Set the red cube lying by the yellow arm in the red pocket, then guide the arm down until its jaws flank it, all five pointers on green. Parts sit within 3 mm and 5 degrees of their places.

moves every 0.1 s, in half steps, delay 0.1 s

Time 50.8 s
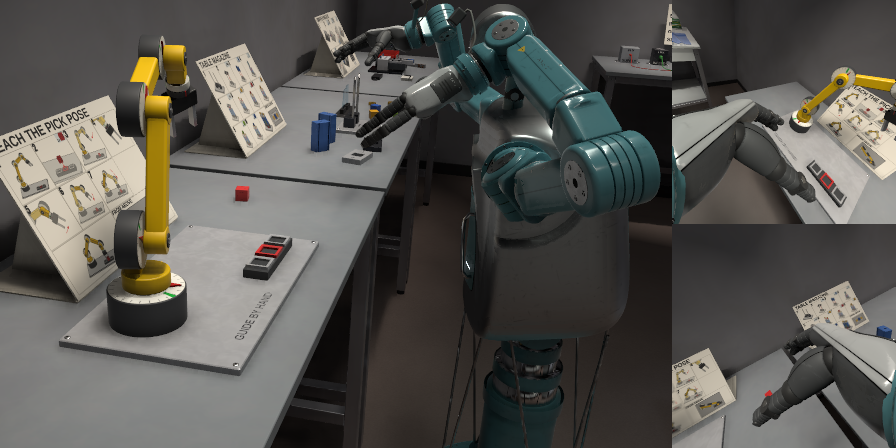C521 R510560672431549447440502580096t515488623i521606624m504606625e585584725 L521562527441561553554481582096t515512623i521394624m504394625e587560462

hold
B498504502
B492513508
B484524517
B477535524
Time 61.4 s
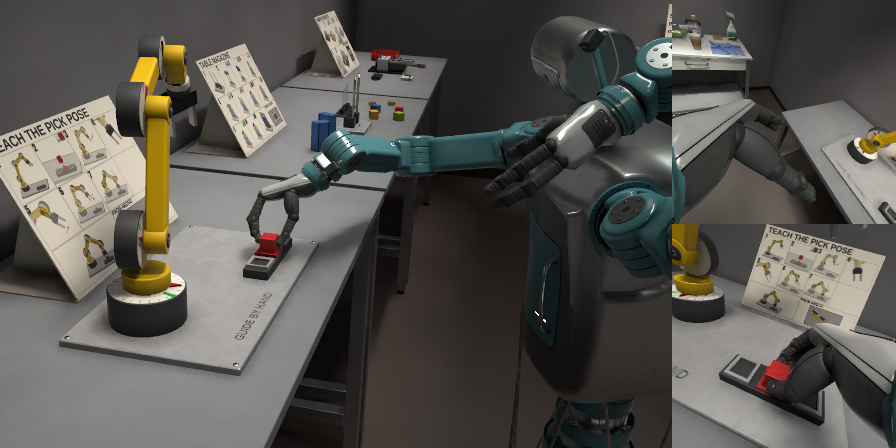C521 R472631567483588456402492520024t516525624i521564625m505564625e548608641 L557562468432561541537481591096t515512623i521394624m504394625e633560416

R501508502
hold
R500506503
hold
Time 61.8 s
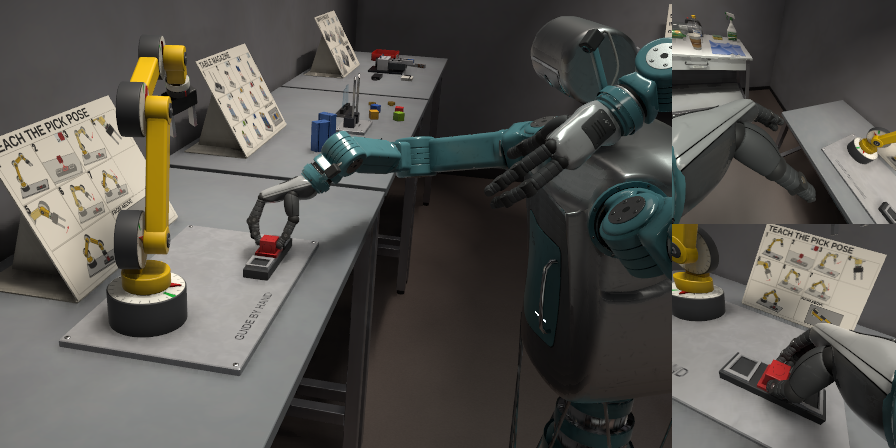C521 R472632567484588456402492520024t516525624i521564625m505564625e548608641 L556562468432561541537481591096t515512623i521394624m504394625e633560416

hold
Rt501512497i500492497m500497499
Rt501500500i500499500m500499500
R500498500t500499500i500501500m500501500
R500498500t500499500i500502500m500502500
R500496500t500499500i500502500m500503500
R500492500t500498500i500503500m500503500
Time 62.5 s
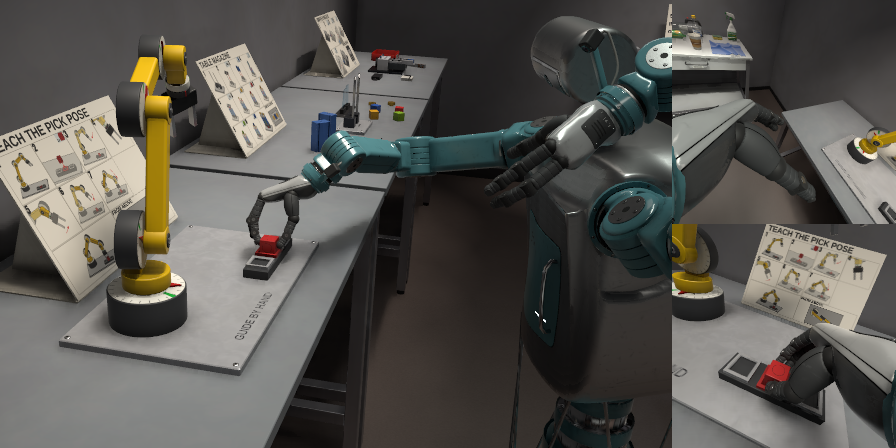C521 R472632568484588456402492520028t516522624i521566625m505566625e548608641 L556562468432561541537481591096t515512623i521394624m504394625e633560416

R500474500498502501500t499492500i500510500m500509500
R498454501497504502500t499488500i500515500m500514500
R493426508496510505500t499484500i500518500m500518500e492466499
R487406512496516508500t500485500i500516500m500517500e486456495
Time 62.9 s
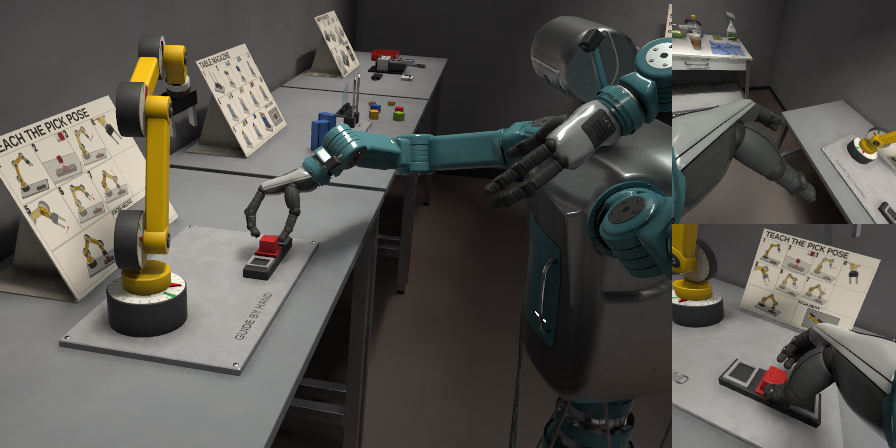C521 R472626568482588455403491522044t516516624i522575626m505575625e547607641 L556562468432561541537481591096t515512623i521394624m504394625e633560416

R480398520496520511500t500491500e485454494
R472402526496520511500e487458492
R469402533494520512500e491460494
R469404535494522515500e494462495
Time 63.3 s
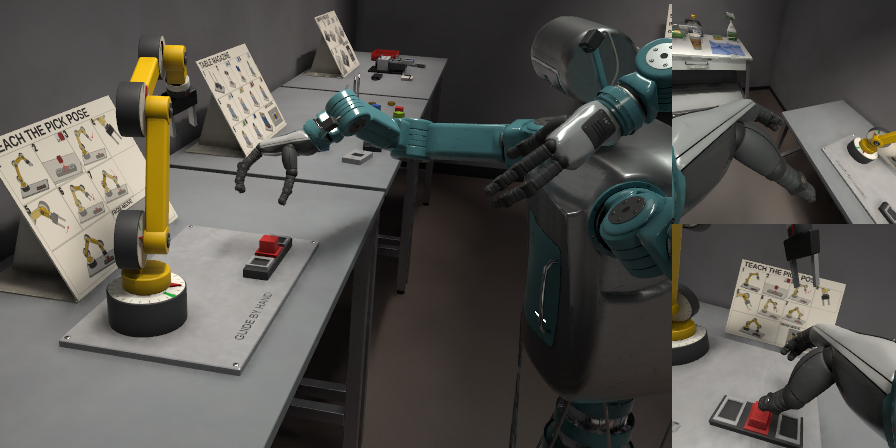C521 R467606572470585456407486535074t515502624i522591626m505591625e544597640 L556562468432561541537481591096t515512623i521394624m504394625e633560416

R471404539494520515500e495460496
R471406541494518515500
R467408539495518516500
R461408534495516516500
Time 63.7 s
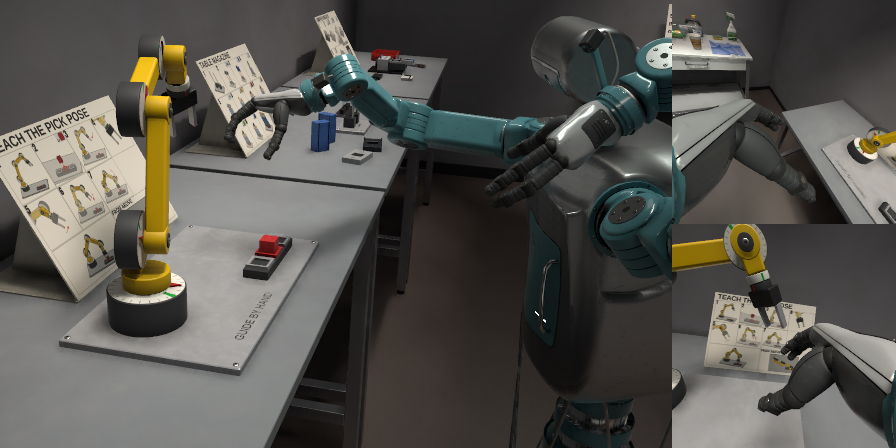C521 R461585580456579457415479548075t515502624i522591626m505592625e543589639 L556562468432561541537481591096t515512623i521394624m504394625e633560416

R456406528495512516500
R450412520495510514500
R447430509496508511500
R449450495498506507500
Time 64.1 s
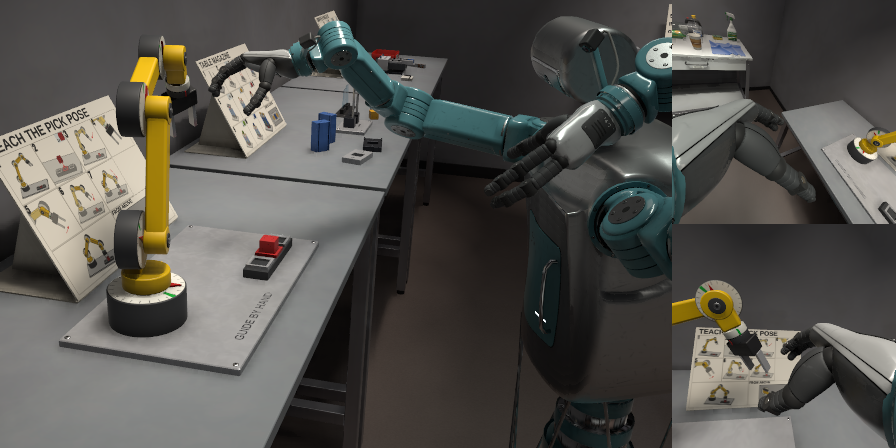C521 R451566586444572459423472557075t515502624i522591626m505592625e541581634 L556562468432561541537481591096t515512623i521394624m504394625e633560416

R458476487499502506500e493474463
R470496483
R482504489
R491504494
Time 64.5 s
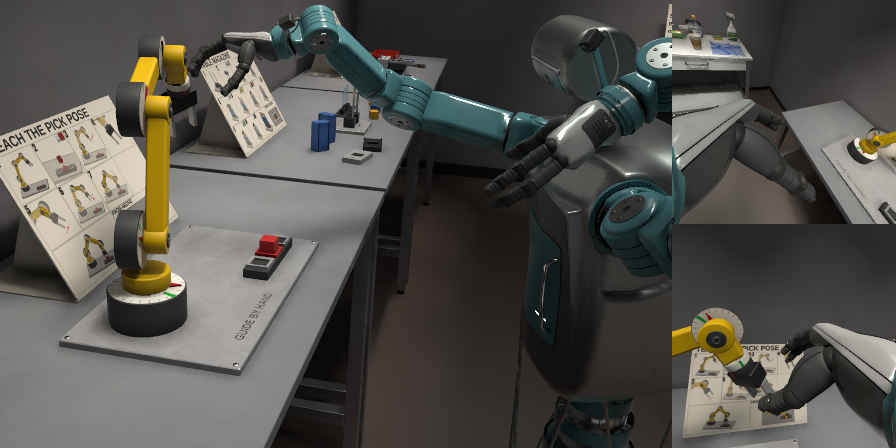C521 R442559584441569459425470559075t515502624i522591626m505592625e539575626 L556562468432561541537481591096t515512623i521394624m504394625e633559416

R498502497
hold
hold
hold
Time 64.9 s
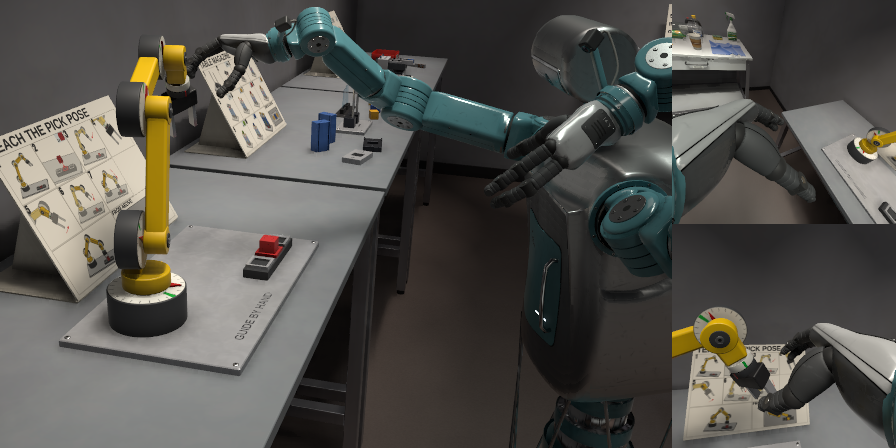C521 R441560584440569459425470559075t515502624i522591626m505592625e538575624 L556562468432561541537481591096t515512623i521394624m504394625e633559416

R482510483t500506500i500495500m500494500
R468518467500502500500t500512500i500490500m500489500
R462522459t500512500i500489500m500488500
R465520463t500511500i500489500m499488500
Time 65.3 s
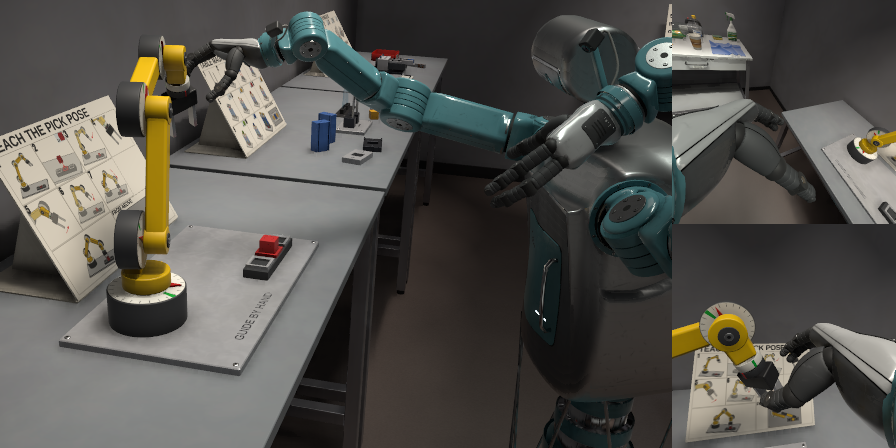C521 R437562579440569459425470559060t515510624i522584626m505584625e537575620 L556562468432561541537481591096t515512623i521394624m504394625e633559416

R474516472t500510500i500488500m499488500
R480512480t500509500i500488500m500488500
Rt500509500i500487500m500488500
R498502497t500510500i500494500m500495500
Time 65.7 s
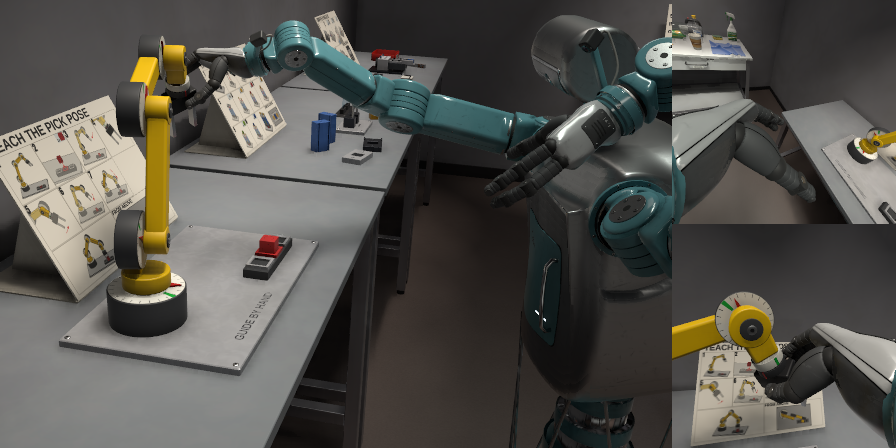C521 R431565574440569460425470560033t515521625i522570626m504569625e536574611 L556562468432561541537481591096t515512623i521394624m504394625e633559416

R500500500i500498500m500499500
Rt501510497i499491497m500496498
Rt502522492i499482494m501490496
Rt503531487i499476490m501487494
Ri499478491
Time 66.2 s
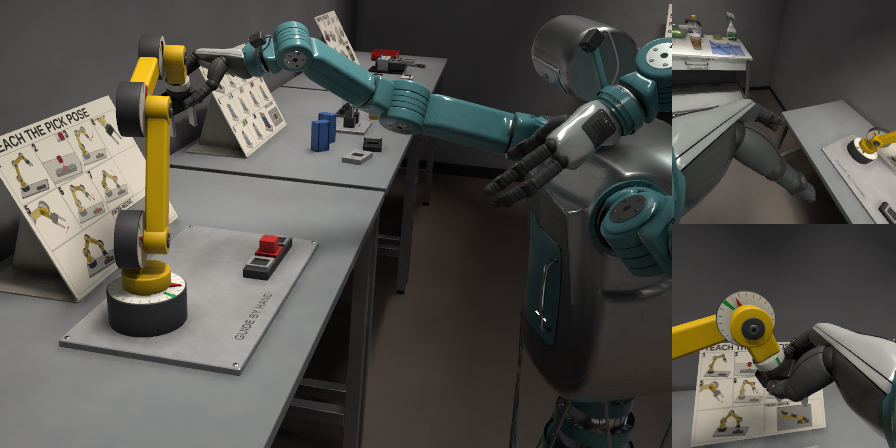C521 R431565574440569460426470560027t515525624i521566626m504567625e536574610 L556562468432561541537481591096t515512623i521394624m504394625e633560416

R508504501498496497500t503533487i498476491m500486495
R521512502494492492500m500487496
R535524504490488487500
R545536507485482484500
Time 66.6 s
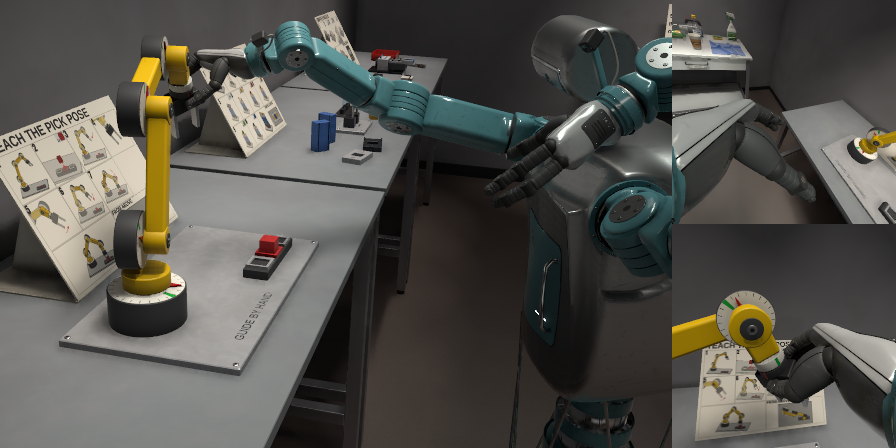C521 R433566574443569457423473558026t516525624i521566625m504566625e536575612 L556562467432561541537481591096t515512623i521394624m504394625e633560416

R553544508482478483500
R561546505480476483500e514550569
R562548496478476487500e517550567
R560548490477476489500
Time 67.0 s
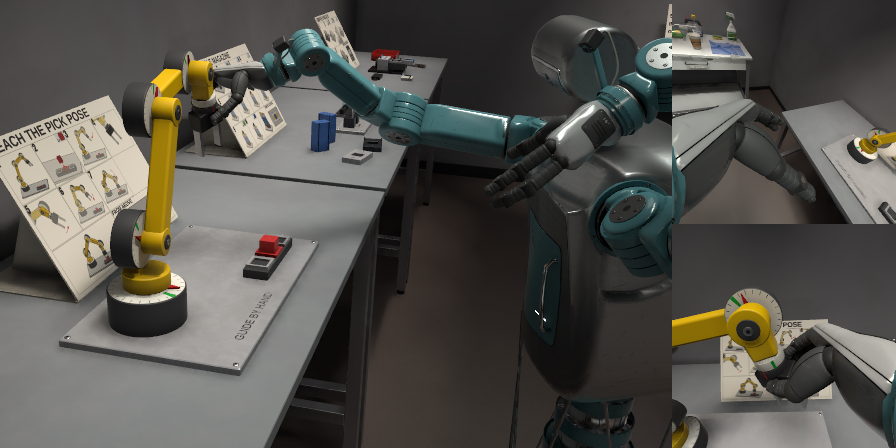C521 R444574573457569441414488549026t516525624i520565625m504566625e538584625 L556562468432561541537481591096t515512623i521394624m504394625e633560416

R558550484475476493500
R557552480475476496500
R554556475474476499500
R549558469475476503500
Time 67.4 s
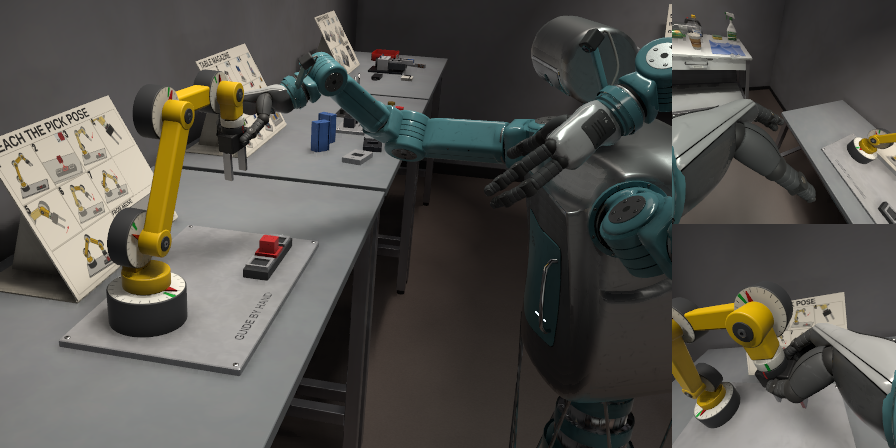C521 R457584570471558424406498535026t516525624i520565625m504566625e542597636 L556562468432561541537481591096t515512623i521394624m504394625e633560416

R544560465474478509500
R537562463474480512500
R531560477483486508500
R525554504499498498500
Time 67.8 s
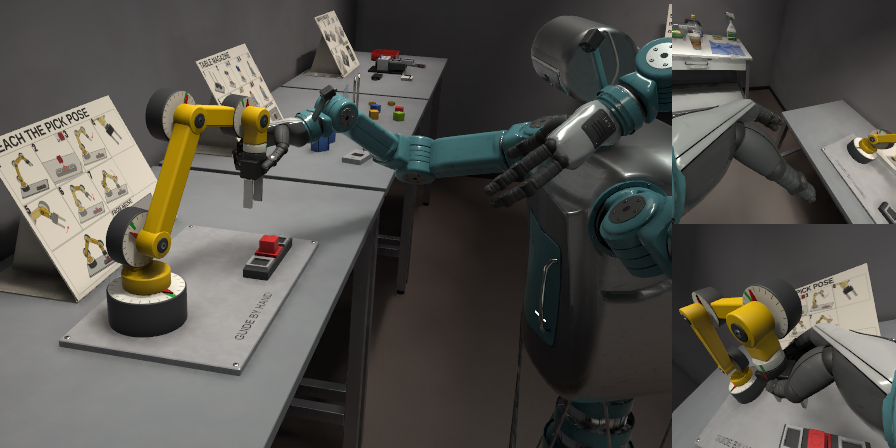C521 R467594562480542411402497521026t516525624i520565625m504566625e549612641 L556562468432561541537481591096t515512623i521394624m504394625e633560416

R519544523511504492500
R517536527518502487500
R512530523516500488500
R509520516513500490500
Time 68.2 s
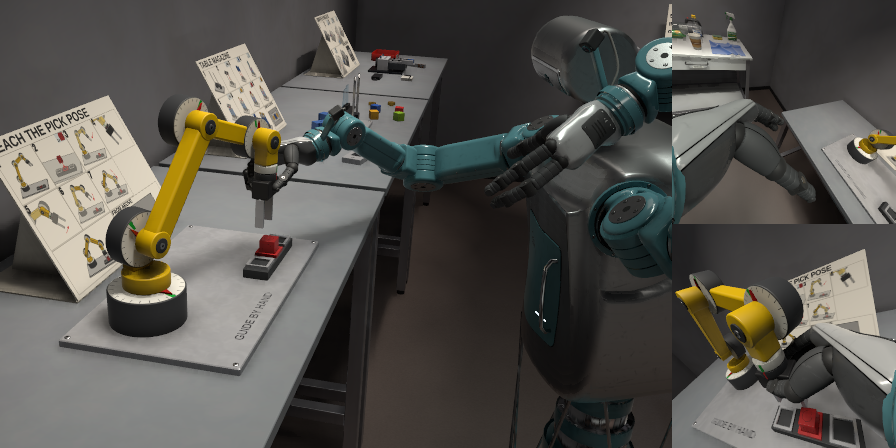C521 R471603565481546413402499521026t516525624i520565625m504566625e553615645 L556562468432561541537481591096t515512623i521394624m504394625e633560416

R506514511508500494500
Rt502533487
R501504504
R500502503502500499500
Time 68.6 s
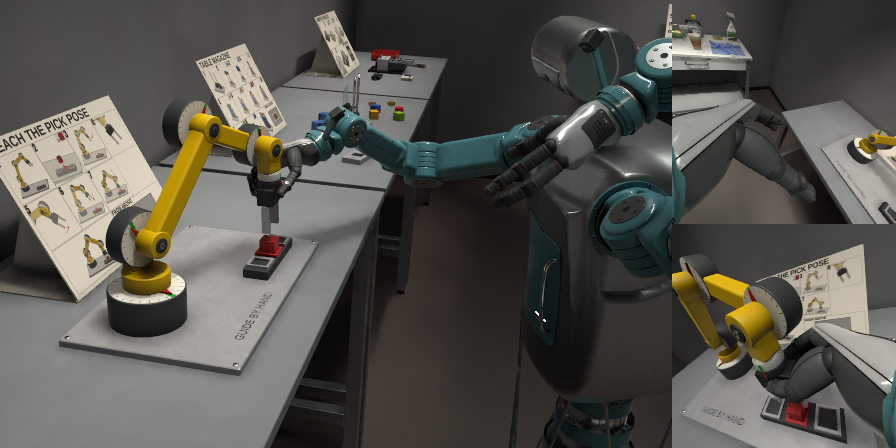C521 R472606567483552416402502521026t516525624i520565625m504566625e554614647 L556562467432561541537481591096t515512623i521394624m504394625e633560416

hold
hold
R497512500496496501500
R496520498494494502500
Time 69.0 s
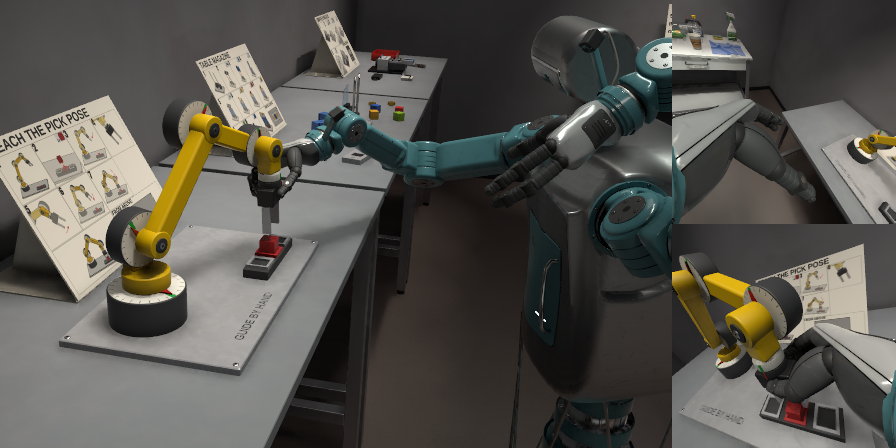C521 R473606567483553417402502521026t515525624i520565625m504566625e554614647 L556562467432561541537481591096t515512623i521394624m504394625e633560416

R497528502494498502500
R501530504
R502530506497500502500e513510510
R501528504
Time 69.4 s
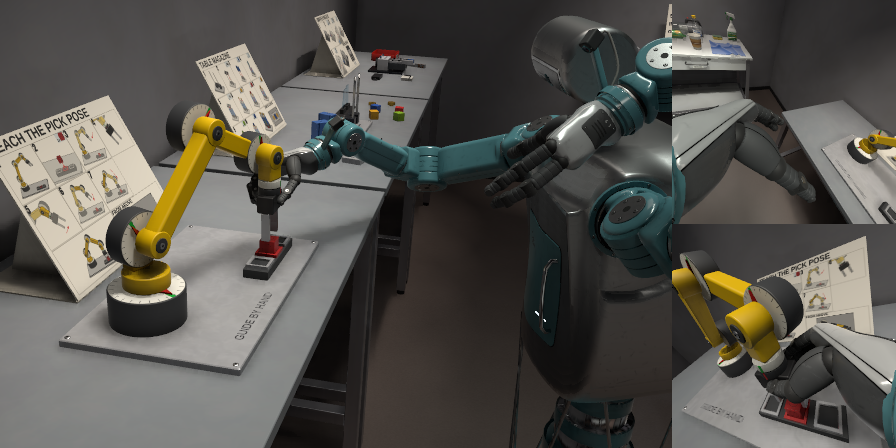C521 R472611567484549414402501519026t515525624i520565625m504566625e556617647 L556562467432561541537481591096t515512623i521394624m504394625e633560416

R500524503498500501500
R500518503497500500500
R500512503
R500506503
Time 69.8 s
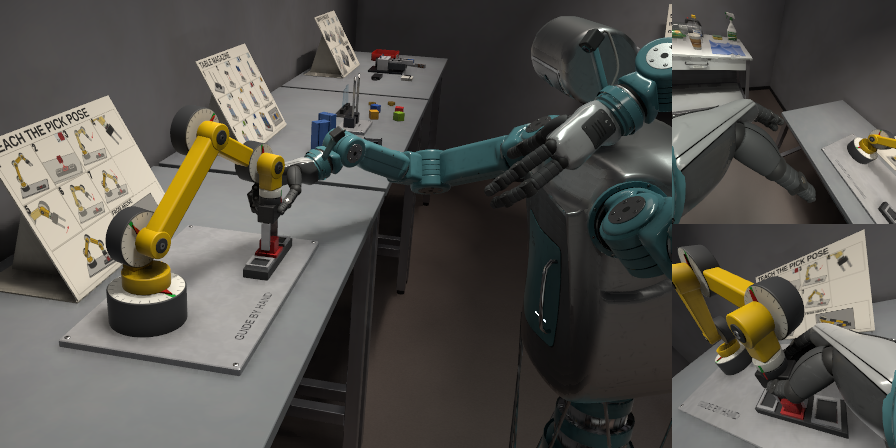C521 R473615568484547413402500518026t515525624i520565625m504566625e558619648 L556562467432561541537481591096t515512623i521394624m504394625e633560416

R500504503500500500500
hold
hold
R498502501t500518495i500488497m500494498
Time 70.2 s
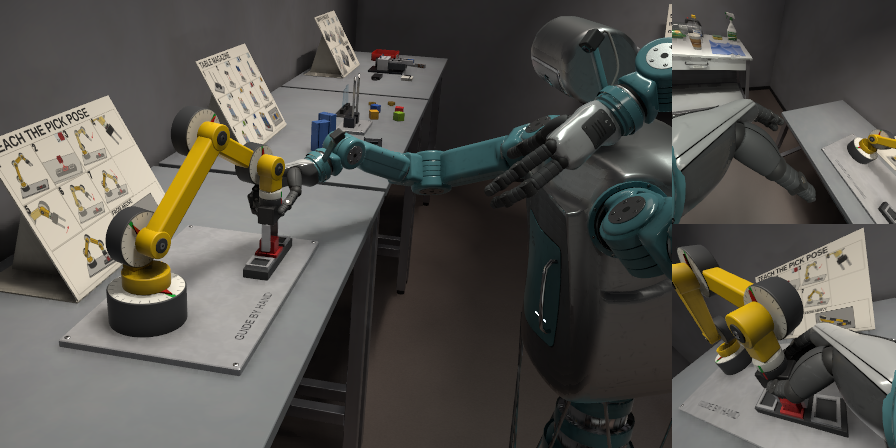C521 R473616568484547413402500518026t515524624i520565625m504566625e558619649 L556562468432561541537481591096t515512623i521394624m504394625e633560416

R498500501t499500500i500499500m500499500
R497498500t500499500i500501500m500501500
Rt500499500i500502500m500502500
R501498504t500499500i500502500m500502500
R501498512t500499500i500503500m500503500
R506498528t500494500i500508500m500508500
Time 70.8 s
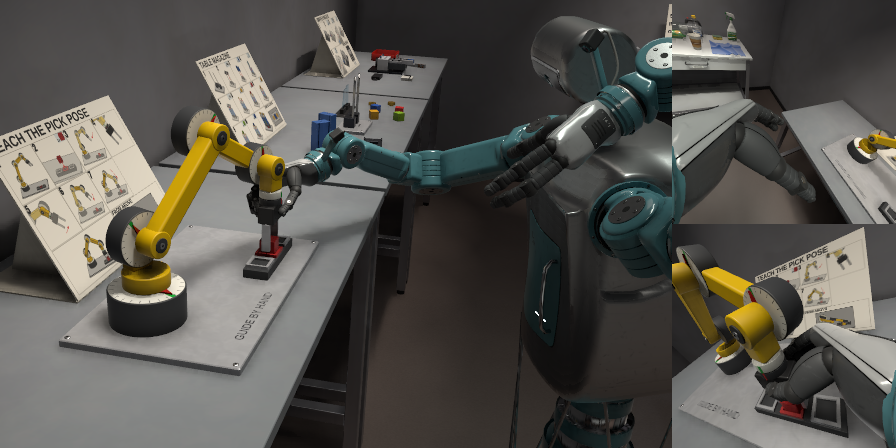C521 R473616568484547413402500518031t515521624i521568626m504568626e558619649 L556562468432561541537481591096t515512623i521394624m504394625e633560416

R513496548t500488500i500513500m500513500
R524490567t500485500i500516500m500516500
R536480578t500487500i500514500m500514500
R544468577t500493500
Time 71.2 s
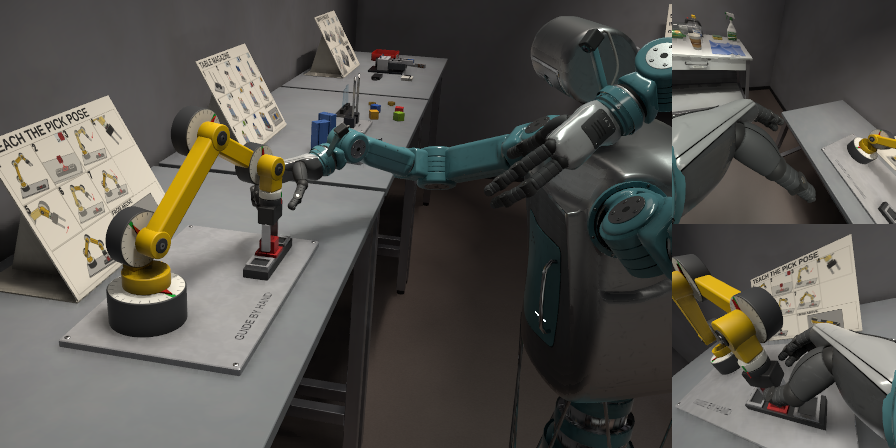C521 R475615577484547413402500519054t515511625i521580626m504580626e563617655 L556562468432561541537481591096t515512623i521394624m504394625e633560416

R552462566
R543470548
R529480529
R511490512
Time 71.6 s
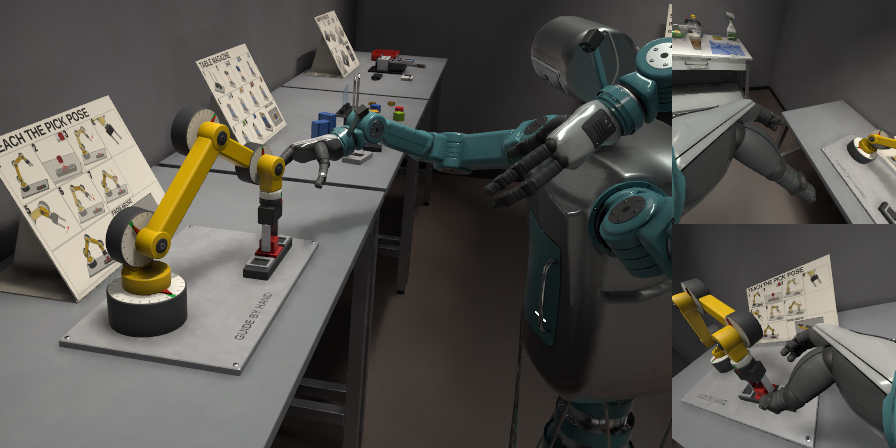C521 R485608591483547413402500519070t515504625i521589626m504589626e575611666 L557562468432561541537481591096t515512623i521394624m504394625e633560416

R502496503
hold
hold
hold
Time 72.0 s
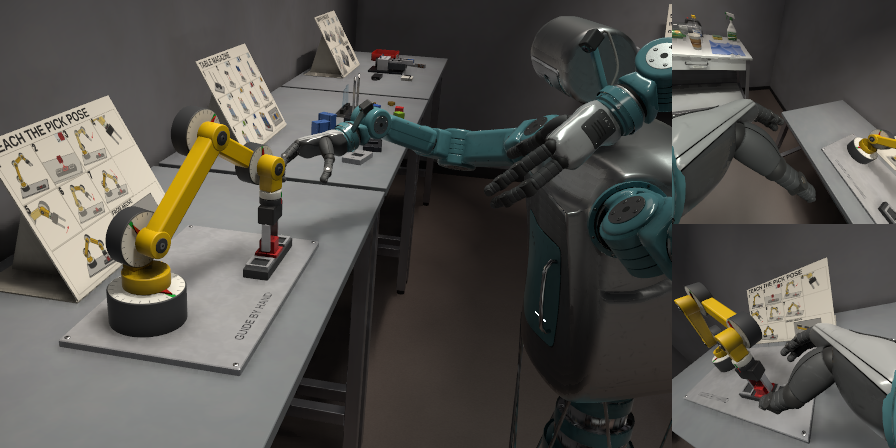C521 R487606593484547413402500518070t515504625i521589626m504589626e576610668 L556562468432561541537481591096t515512623i521394624m504394625e633560416

hold
hold
hold
hold
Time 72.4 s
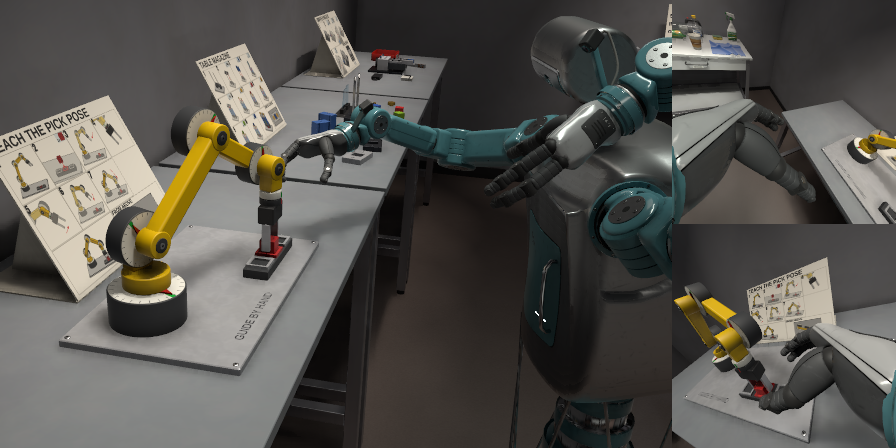C521 R487606593484547413402500518070t515504625i521589626m504589626e576610668 L556562468432561541537481591096t515512623i521394624m504394625e633560416

hold
hold
hold
hold
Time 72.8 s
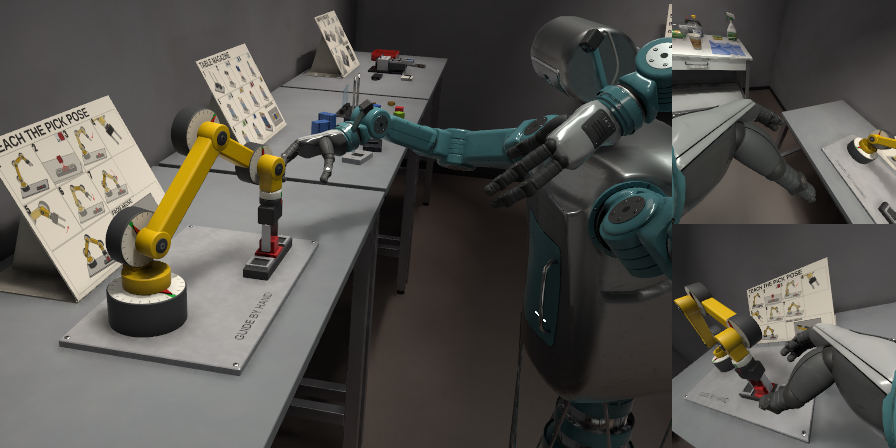C521 R487606593484547413402500518070t515504625i521589626m504589626e576610668 L556562468432561541537481591096t515512623i521394624m504394625e633560416

done
